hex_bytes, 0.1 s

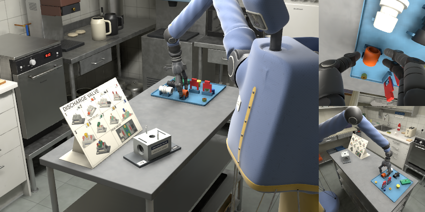R 116 968 2421, 17 98 -6, 25 2 97, 60, tips 0 -42 177, 15 41 178, -15 41 178. Base. Camera 1025, -1 40 91, 100 2 0

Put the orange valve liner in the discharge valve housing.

80580182C8008008009AE800800800800800800800800800800800800
